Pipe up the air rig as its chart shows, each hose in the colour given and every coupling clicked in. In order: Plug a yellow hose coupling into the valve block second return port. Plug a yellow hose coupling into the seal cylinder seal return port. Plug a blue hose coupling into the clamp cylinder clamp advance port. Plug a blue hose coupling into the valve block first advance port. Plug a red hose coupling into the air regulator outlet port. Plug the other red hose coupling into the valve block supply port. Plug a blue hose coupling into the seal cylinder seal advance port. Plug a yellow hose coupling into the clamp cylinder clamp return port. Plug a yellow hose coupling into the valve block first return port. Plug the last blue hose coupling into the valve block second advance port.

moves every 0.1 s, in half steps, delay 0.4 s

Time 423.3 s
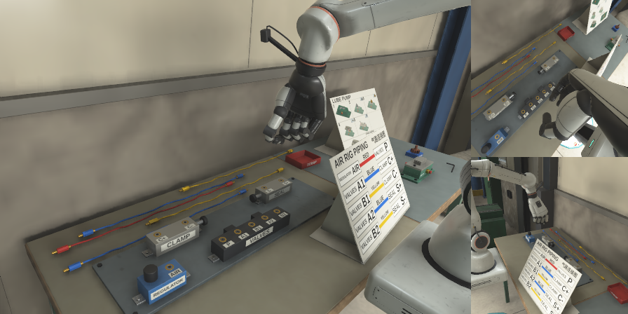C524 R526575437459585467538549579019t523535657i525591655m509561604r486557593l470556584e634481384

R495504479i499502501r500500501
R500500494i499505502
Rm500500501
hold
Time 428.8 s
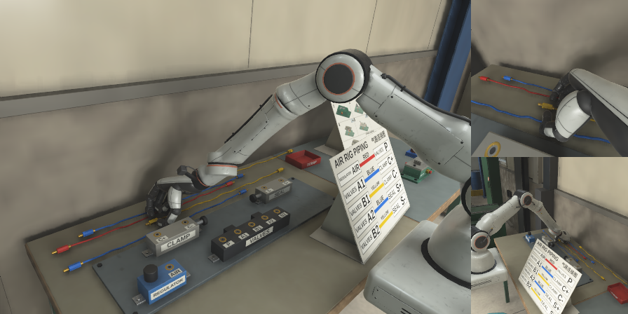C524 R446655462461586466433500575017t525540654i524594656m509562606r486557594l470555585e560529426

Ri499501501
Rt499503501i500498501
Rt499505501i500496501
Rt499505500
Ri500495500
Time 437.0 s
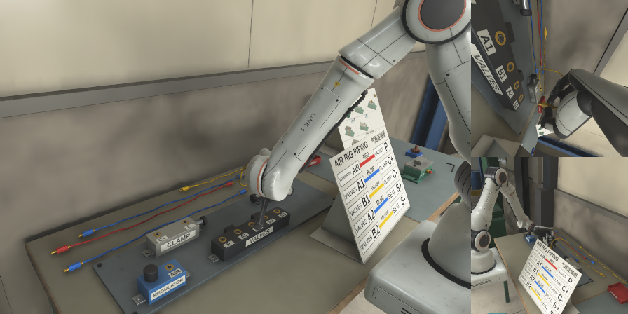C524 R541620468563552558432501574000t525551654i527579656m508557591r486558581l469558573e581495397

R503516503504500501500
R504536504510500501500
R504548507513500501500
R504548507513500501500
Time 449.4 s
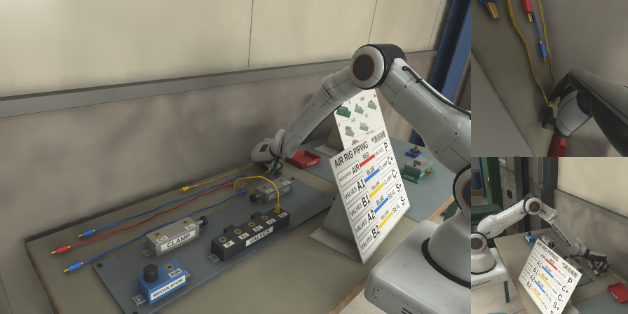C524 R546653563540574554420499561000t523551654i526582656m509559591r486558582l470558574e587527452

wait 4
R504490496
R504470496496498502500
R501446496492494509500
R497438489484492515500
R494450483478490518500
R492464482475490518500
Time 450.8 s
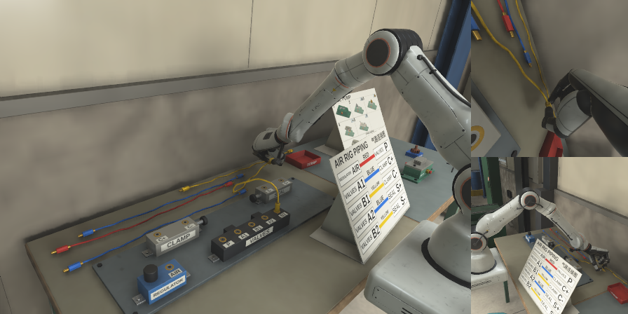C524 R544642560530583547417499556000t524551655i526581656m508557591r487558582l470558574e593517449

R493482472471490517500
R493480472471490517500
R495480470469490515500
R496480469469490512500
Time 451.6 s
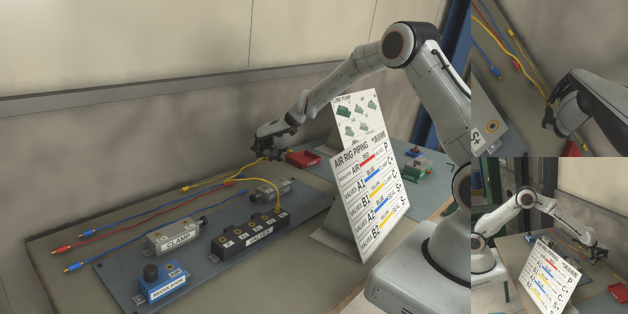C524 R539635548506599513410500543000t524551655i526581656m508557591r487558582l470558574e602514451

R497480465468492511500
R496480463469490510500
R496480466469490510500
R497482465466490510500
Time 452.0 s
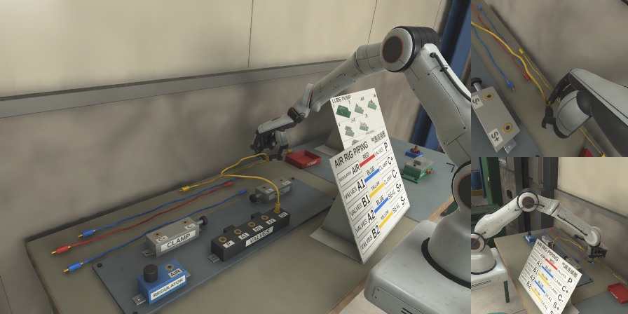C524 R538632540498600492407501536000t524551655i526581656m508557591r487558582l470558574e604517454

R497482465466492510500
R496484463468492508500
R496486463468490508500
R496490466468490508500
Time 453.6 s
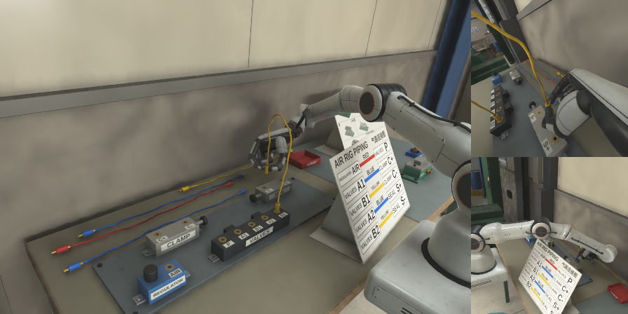C524 R535631515490566426401501513000t524551655i526581656m508557591r487558582l470558574e603553470

hold
hold
hold
hold
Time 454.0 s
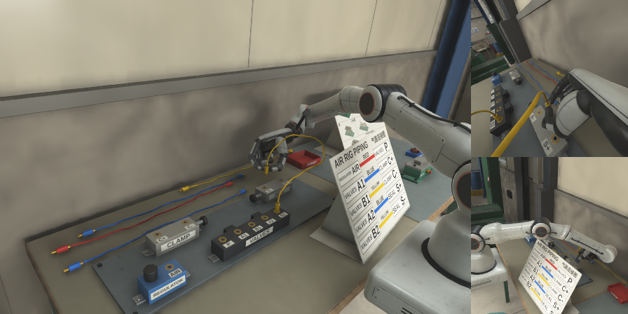C524 R535631515490566426401501513000t524551655i526581656m508557591r487558582l470558574e603553470

hold
hold
hold
hold
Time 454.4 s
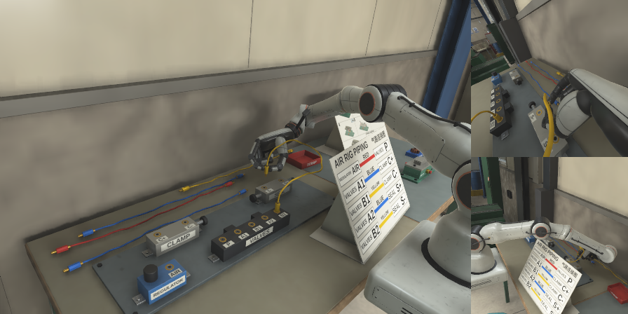C524 R535631515490566426401501513000t524551655i526581656m508557591r487558582l470558574e603553470

hold
hold
hold
hold
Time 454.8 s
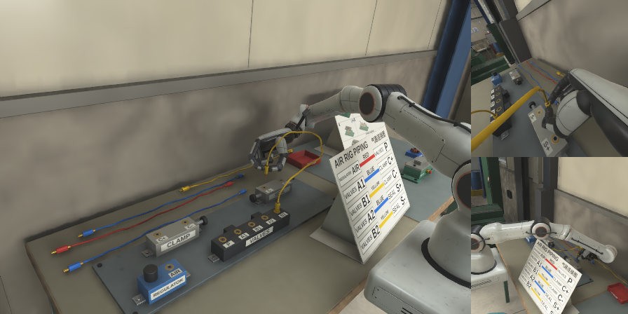C524 R535631515490566426401501513000t524551655i526581656m508557591r487558582l470558574e603553470

R501498496
R498502482501498499500
R493504463503498497500
R491506454501500496500
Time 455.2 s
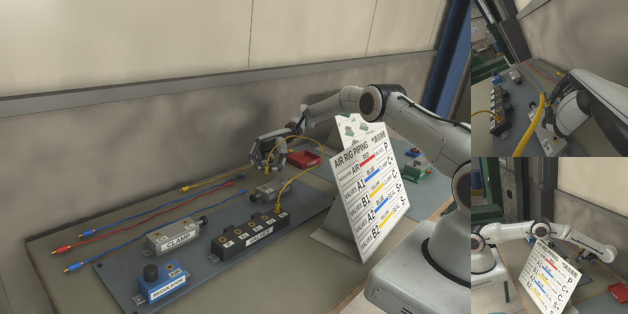C524 R535631515490566426401501513000t524551655i526581656m508557591r487558582l470558574e603553470

R493506452503500494500
R495510465
R496510477
R500514489
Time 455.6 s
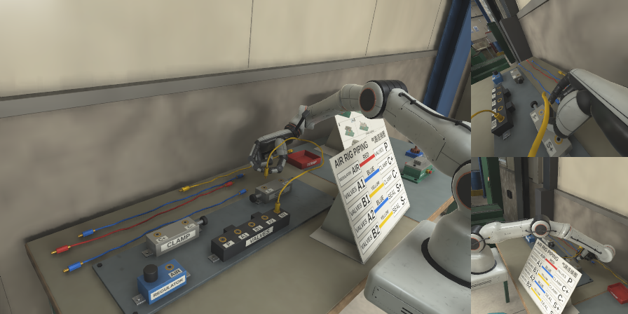C524 R534632511492567426401501513000t524551655i526581656m508557591r487558582l470558574e602549469

R500512494
R500512497
R500512497
R501508499
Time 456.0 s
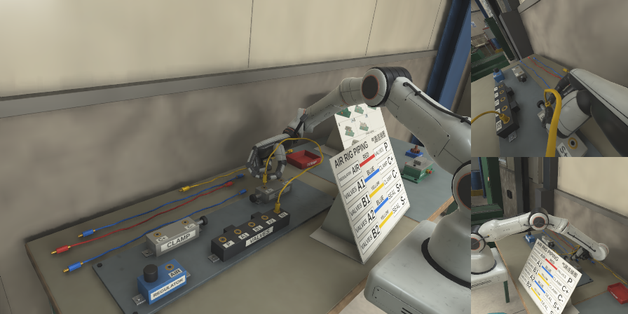C524 R533635504493568427401504513000t524551655i526581656m508557591r487558582l470558574e601541466

hold
R500504497
hold
hold
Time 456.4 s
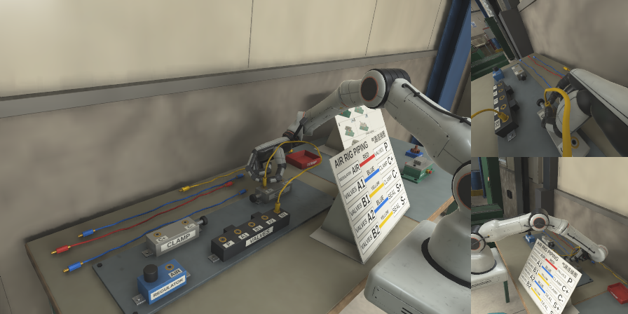C524 R533637503493568427401504513000t525551655i526581656m508557591r487558582l470558574e601543466

R500510497
R500516497
hold
hold
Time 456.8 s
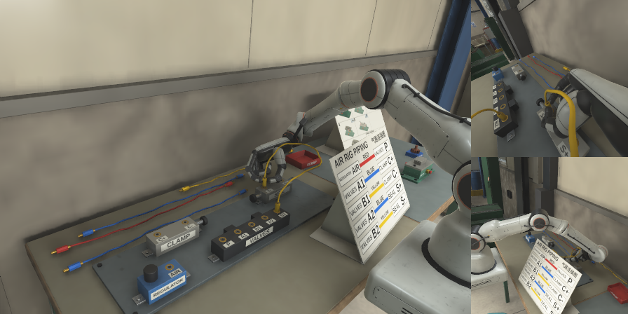C524 R533638503493568427401504513000t525551655i526581656m508557591r487558582l470558574e601543466

hold
hold
R500504494t501512494i502489494
R501500493t500501500i500499500
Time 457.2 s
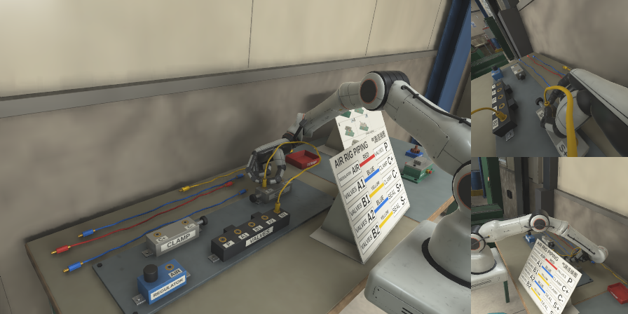C524 R533639504493568427401504513000t526551654i526580656m508557591r487558582l470558574e601544467

Rt500499500i500501500
Rt500498500i500502500
R500498492502500504500t500497500i500503500
R501494487502500507500t500497500i499503500
R501494490502500507500t500496500i499504500
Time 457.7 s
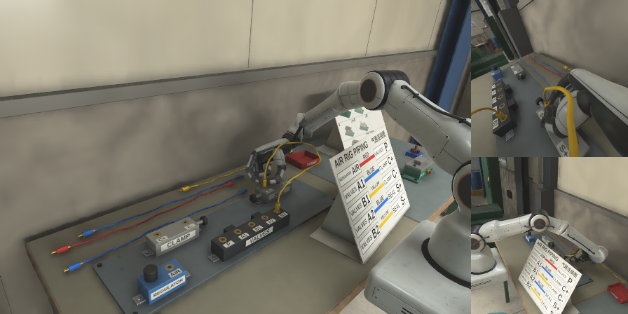C524 R533639503493568427401504513000t526551655i526581656m508557591r487558582l470558574e601544467

Rm500500501r500500501l500500501
Rt499499500m500502507r500500505l500498503
Ri500501500m501501508r500499505l501497504
Rt499501500m501502508l500499506
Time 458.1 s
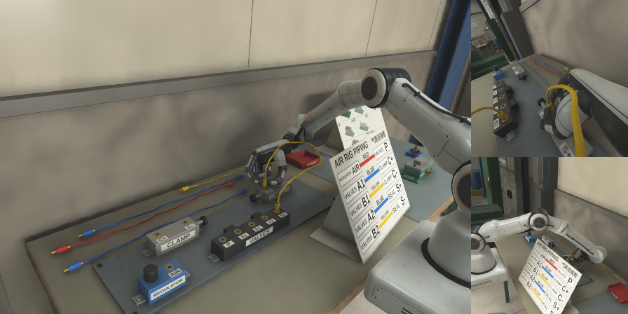C524 R533638502491568428401501513002t526547655i525584656m508557591r487558582l470558574e601542466

R501498499t499504500i500498501m500504509r499500508l500500507
Rt499506500i500496501
R501498501
Rt500498500i501494500m500501501
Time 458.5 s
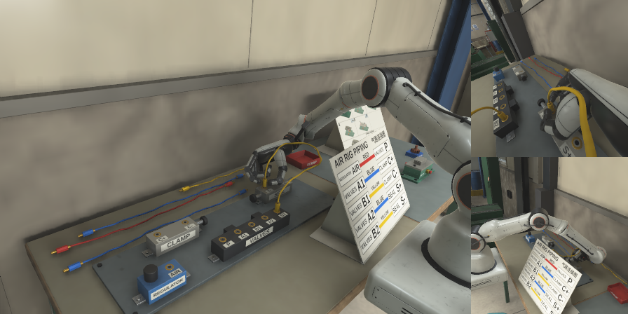C524 R533638502490568428401500513006t525545655i525587656m509558598r487557587l470555578e601542466

Rt500497500i501494500
Rt500499499i500499499
Rt501511496i501494496m500500498r500500498l501500499
R501498499t502520491i502486491m500499495r500500496l501501496
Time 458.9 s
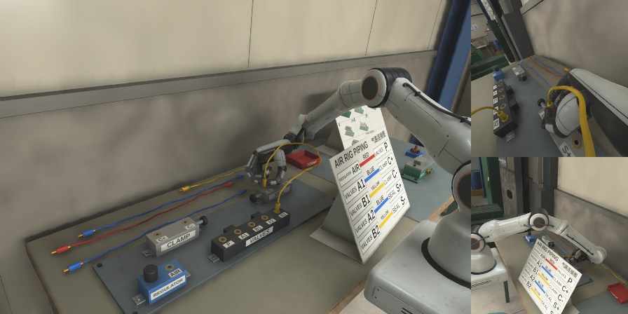C524 R533638502490568428401500513002t524550655i525584657m509561605r486557594l469556584e601542466

Rt503524488i504480487m500500495r500500496
Ri504480488m500500495r500500496l501501496
R500498500t503522489i504479488m500500495r500500496l501501497
R500502497506500503500m500500496r500501496l501501497
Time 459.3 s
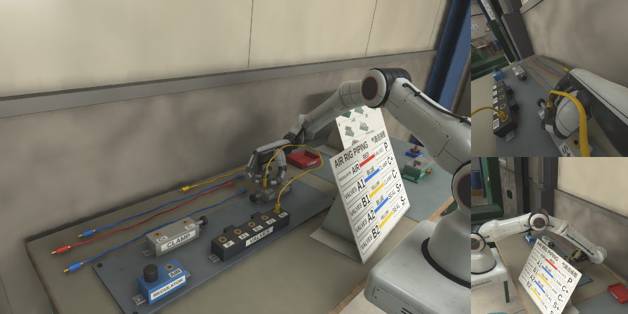C524 R533638502490568428401500513000t525551654i526581656m509562603r486557592l470556583e601542466

R500508497510500504500m500500496r500501496l500501497
R500512494507500504500m500500496r500501496l500501497
R500516494506498505500
R501518493509498508500m500501496r500501496l500501497
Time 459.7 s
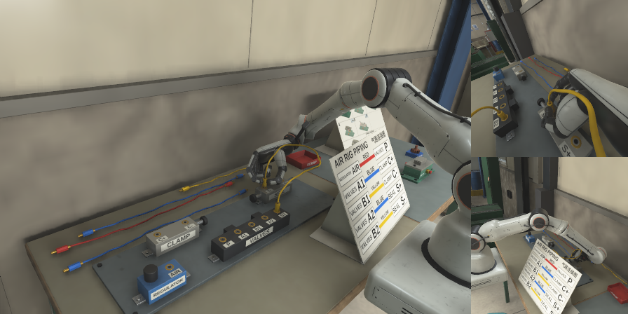C524 R533639502490569428401499513000t525551654i528580656m509562597r486557587l470557578e601542466

R501518493509500511500
R501520496497500509500
R501520499485500505500m500502498r499502498l500500499
R500516500484500493500
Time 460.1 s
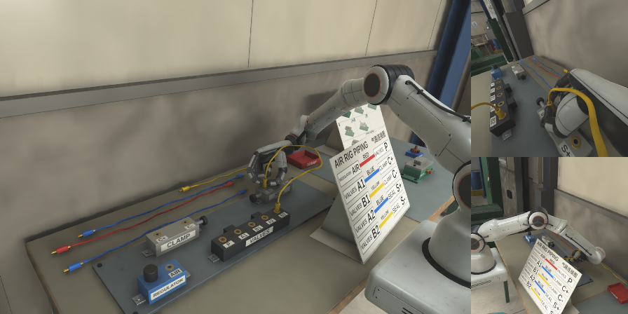C524 R533640502488572432401495512000t527551653i528580656m509562593r486558583l470559575e602540466

R499514499492500485500
R498512496503498491500
R500512494508498500500
R500512494507500501500
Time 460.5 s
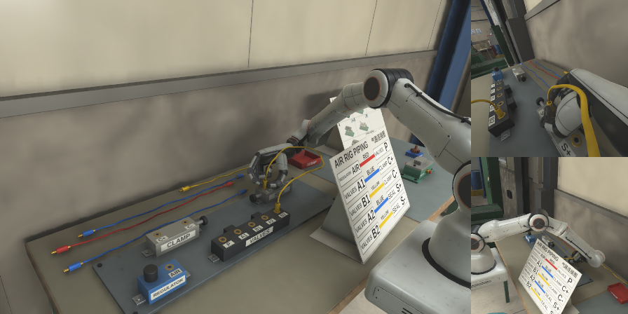C524 R533641502484569429401491513000t527551653i528580655m509564589r486560580l469559573e603542467

hold
hold
hold
hold
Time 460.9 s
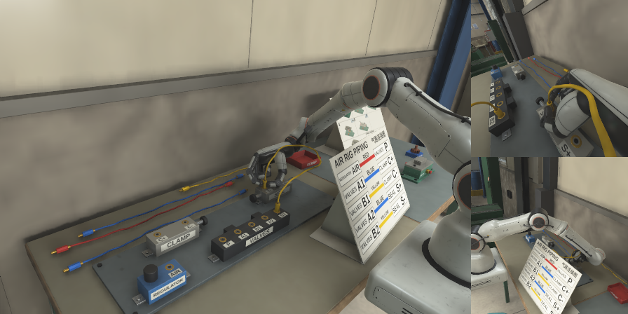C524 R533641502487571431401495513000t527551653i528580655m509565589r486560579l469559572e602542466

R500506497499498499500
R501498499498498496500
R501494499500498494500
R500490500500500494500
hold
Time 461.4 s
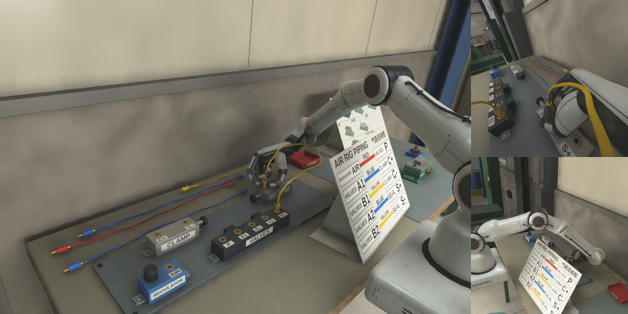C524 R533641502487572432401495514000t527551653i528580655m509564589r486560579l469559572e602540466

hold
hold
hold
R500500500t502512495i501489494
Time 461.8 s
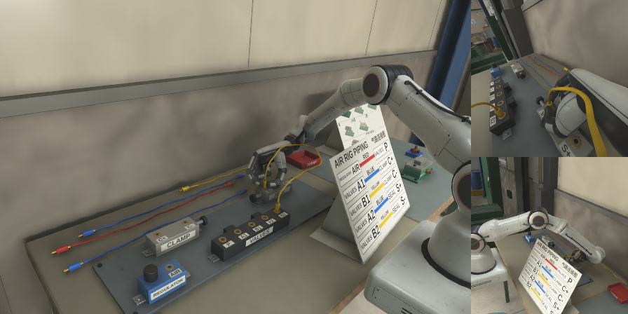C524 R533640502490572431401499513000t526551654i528580656m509564589r486560579l469559572e601540465

R500506500t501500500i500499500
Rt500499500i500501500
R501506499t499499500i500501500
R503504497t499499500i500502500
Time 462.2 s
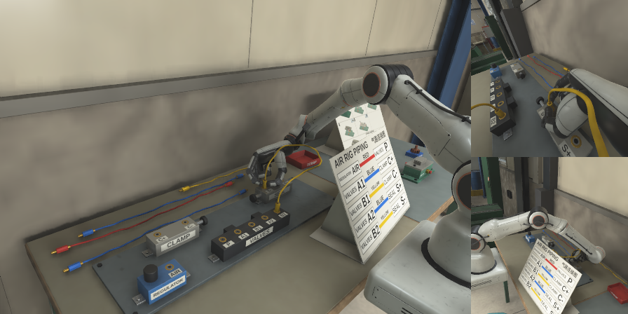C524 R533640502490572431401499513000t525551654i528580656m509565589r486560579l469559572e601540465

R501498496t499498500i500502500
Rt499491500i498510499m500498506r500500504l501498503
R501496501t499489500i497511499m500497510r500498505l501497505
R503492514t499493500m500497511r501496506l501497508
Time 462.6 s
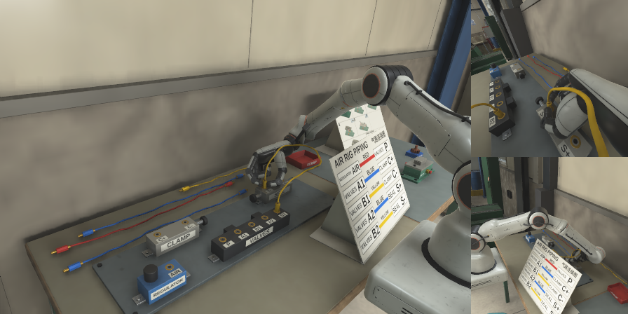C524 R533641502490572431401499513003t526549655i528582657m509565589r486560579l469559572e601540466

R505486527t500499500i499503500m500500509r500498508
R507480531t500501500m500501506l500500504
R507476534m500501504r500501505l501500502
R507464537r500500503l501500502
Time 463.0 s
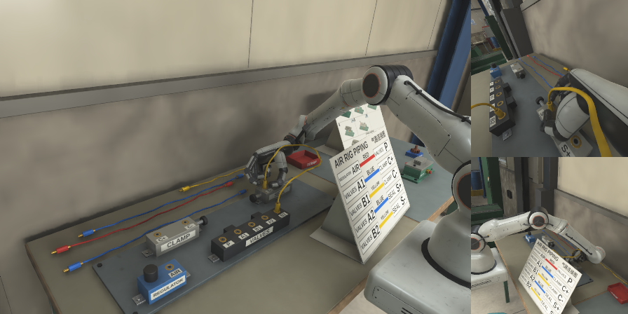C524 R533640503490572431401499513016t524539654i525593656m509562597r486559584l469557576e601541466

R506448538r500500503l501500502
R505428530i499499500m500500501l500500502
R503414517
R502404504
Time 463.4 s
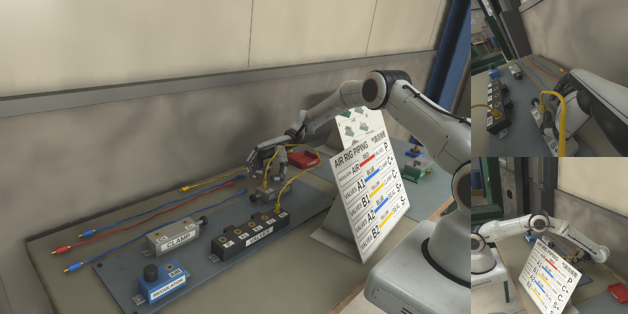C524 R534636510490572431401499513017t524540654i525594656m509562604r486557591l470556582e603545468

R500402500
R501418499
R501440499
R500468497
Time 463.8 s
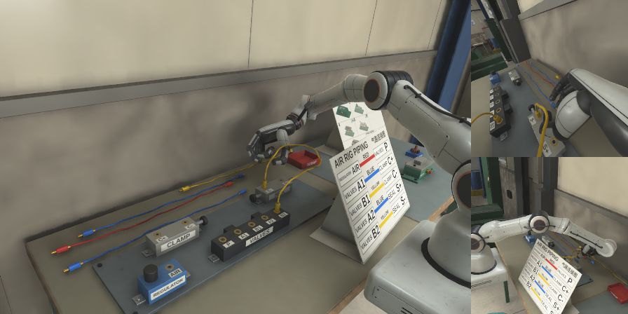C524 R535620516490572431401499513017t524540654i524594656m509562605r486557594l469556584e604540467

hold
R501500496
hold
hold
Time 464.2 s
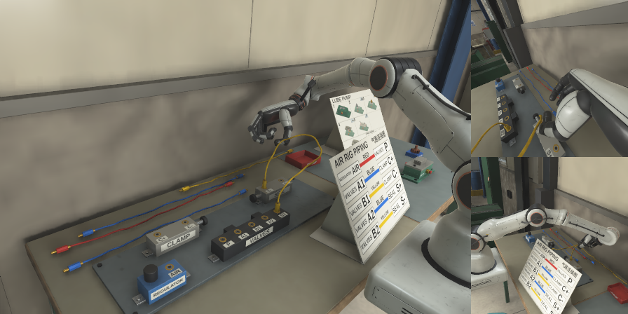C524 R535604516490572432401499513017t524540654i524594656m509562605r486557594l469556584e605534464

hold
hold
hold
hold
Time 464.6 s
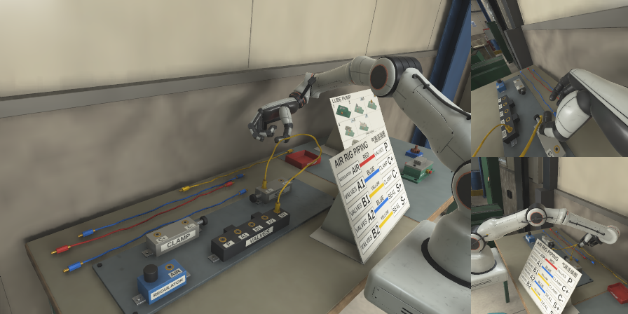C524 R535604516490572431401499513017t524540654i524594656m509562605r486557594l469556584e605534464

hold
B500506500
B500517500
B500529500
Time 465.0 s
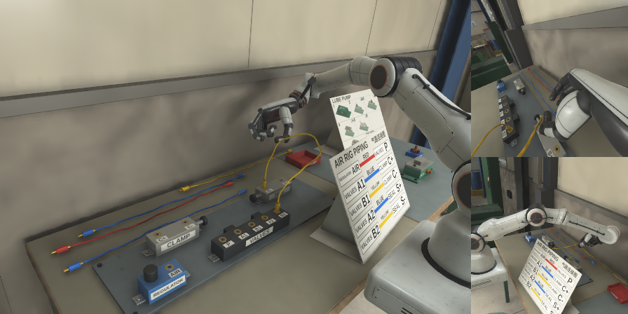C524 R535604516490572431401499513017t524540654i524594656m509562605r486557594l469556584e605535464

B500539500
B500548499
B500557499
B501562500
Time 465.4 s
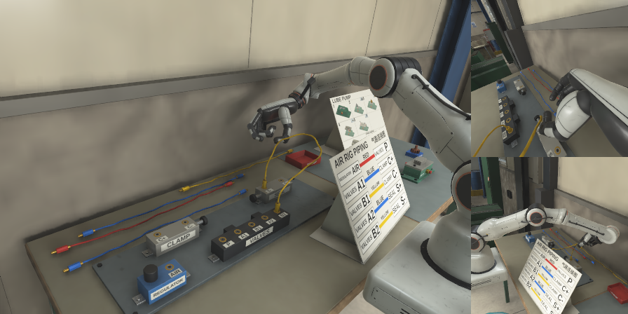C524 R533604514490572431401499513017t524540654i524594656m509562605r486557594l469556584e603535462

B501565500
B500566499
B500565499
B500560500
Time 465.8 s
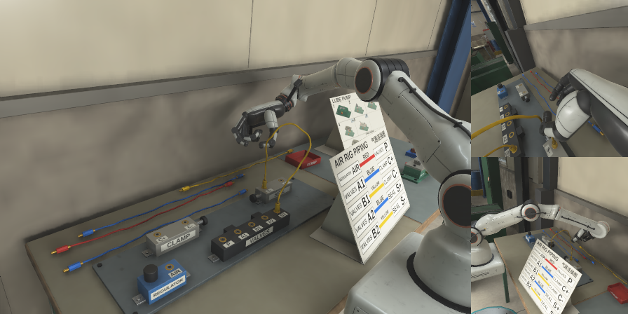C524 R518604500490572431401499513017t524540654i524594656m509562605r486557594l469556584e588534449

B500555500
B500546500
B500536500
B500526500
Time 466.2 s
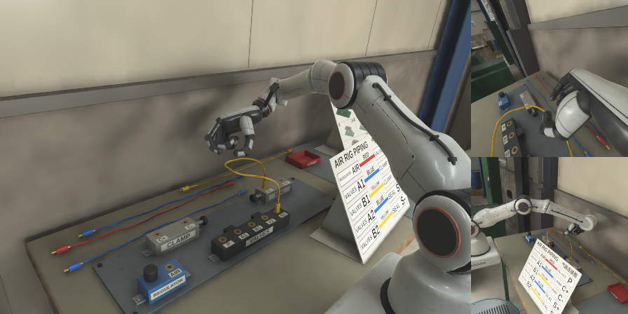C524 R495604479490572431401499513017t524540654i524594656m509562605r486557594l469556584e563534425

B500513500
hold
hold
hold
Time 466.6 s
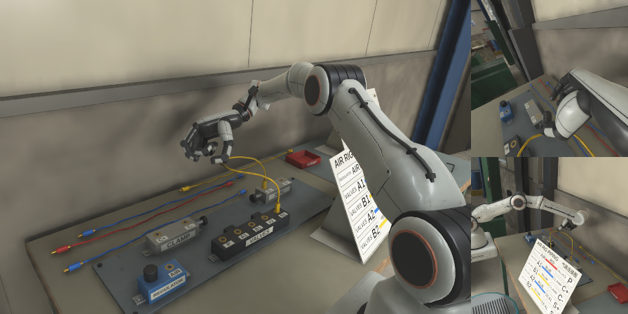C524 R481604466490572431401499513017t524540654i524594656m509562605r486557594l469556584e551535414

hold
hold
hold
hold
